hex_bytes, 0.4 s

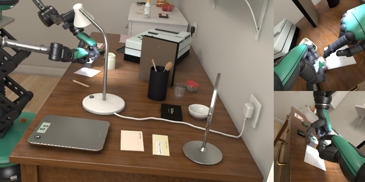R -217 493 1341, 23 86 45, 39 -51 77, 0, tips 33 78 95, 29 110 121, 5 40 64, -10 37 59, -22 38 55. L -200 491 1431, -2 100 -7, -99 -1 13, 19, tips 17 -23 106, 17 -71 107, 7 -43 74, -10 -40 66, -21 -39 60. Base. Camera 529, 4 41 91, 100 -9 0

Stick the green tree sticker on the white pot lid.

853882890800800800FFF8008008008008008008008008008008008008008008006EC8316AE800800800CD7800800800800800800800800800800800800800800800800800800
